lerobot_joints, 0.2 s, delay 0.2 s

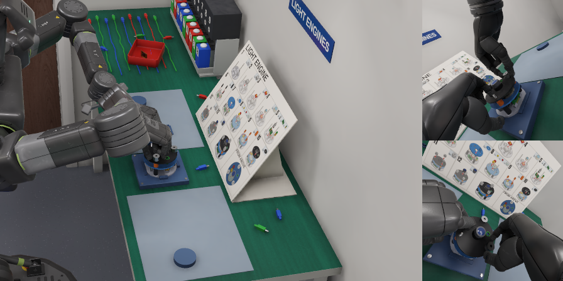R joints 130 24 -116 123 68 -73 109, 463 -55 86, 3 1 -100, 100 -10 2, 12, tips 15 28 124, 15 66 125, 6 43 69, -10 41 63, -21 39 56. L joints 101 50 -109 131 5 -33 84, 463 24 61, 36 -40 -84, -57 62 -54, 28, tips 15 -17 125, 15 -77 125, 6 -44 75, -10 -40 66, -21 -39 60. Torso joints 179. Base. Camera 163 -1469 1246, 24 76 -60, 97 -25 8
{"right_j1.pos": 130.5, "right_j2.pos": 24.1, "right_j3.pos": -115.7, "right_j4.pos": 123.3, "right_j5.pos": 68.1, "right_j6.pos": -73.4, "right_j7.pos": 109.3, "right_grip.pos": 12, "right_thumb_x.pos": 14.5, "right_thumb_y.pos": 28.3, "right_thumb_z.pos": 124.0, "right_index_x.pos": 15.0, "right_index_y.pos": 66.3, "right_index_z.pos": 125.4, "right_middle_x.pos": 6.4, "right_middle_y.pos": 43.3, "right_middle_z.pos": 69.0, "right_ring_x.pos": -10.1, "right_ring_y.pos": 40.6, "right_ring_z.pos": 62.8, "right_little_x.pos": -21.3, "right_little_y.pos": 39.4, "right_little_z.pos": 56.2, "left_j1.pos": 100.8, "left_j2.pos": 50.4, "left_j3.pos": -108.7, "left_j4.pos": 130.9, "left_j5.pos": 4.8, "left_j6.pos": -33.2, "left_j7.pos": 84.1, "left_grip.pos": 29, "left_thumb_x.pos": 15.1, "left_thumb_y.pos": -16.9, "left_thumb_z.pos": 124.7, "left_index_x.pos": 14.9, "left_index_y.pos": -76.7, "left_index_z.pos": 125.3, "left_middle_x.pos": 6.3, "left_middle_y.pos": -43.6, "left_middle_z.pos": 74.5, "left_ring_x.pos": -10.1, "left_ring_y.pos": -40.2, "left_ring_z.pos": 66.4, "left_little_x.pos": -21.4, "left_little_y.pos": -39.1, "left_little_z.pos": 60.0, "t1.pos": 178.9, "forward.pos": 0.0, "left.pos": 0.0, "turn_left.pos": 0.0}

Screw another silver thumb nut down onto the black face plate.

{"right_j1.pos": 129.9, "right_j2.pos": 35.6, "right_j3.pos": -117.8, "right_j4.pos": 124.1, "right_j5.pos": 66.7, "right_j6.pos": -50.2, "right_j7.pos": 71.3, "right_grip.pos": 12, "right_thumb_x.pos": 14.5, "right_thumb_y.pos": 27.6, "right_thumb_z.pos": 124.0, "right_index_x.pos": 14.4, "right_index_y.pos": 66.2, "right_index_z.pos": 125.1, "right_middle_x.pos": 6.5, "right_middle_y.pos": 43.3, "right_middle_z.pos": 71.0, "right_ring_x.pos": -10.0, "right_ring_y.pos": 40.6, "right_ring_z.pos": 65.6, "right_little_x.pos": -21.3, "right_little_y.pos": 39.5, "right_little_z.pos": 57.8, "left_j1.pos": 101.0, "left_j2.pos": 50.2, "left_j3.pos": -109.0, "left_j4.pos": 130.7, "left_j5.pos": 5.3, "left_j6.pos": -33.2, "left_j7.pos": 83.9, "left_grip.pos": 27, "left_thumb_x.pos": 15.2, "left_thumb_y.pos": -17.0, "left_thumb_z.pos": 124.8, "left_index_x.pos": 15.6, "left_index_y.pos": -71.7, "left_index_z.pos": 124.5, "left_middle_x.pos": 6.3, "left_middle_y.pos": -43.6, "left_middle_z.pos": 74.6, "left_ring_x.pos": -10.2, "left_ring_y.pos": -40.3, "left_ring_z.pos": 66.5, "left_little_x.pos": -21.2, "left_little_y.pos": -39.1, "left_little_z.pos": 60.1, "t1.pos": 178.6, "forward.pos": 0.0, "left.pos": -0.1, "turn_left.pos": 0.0}
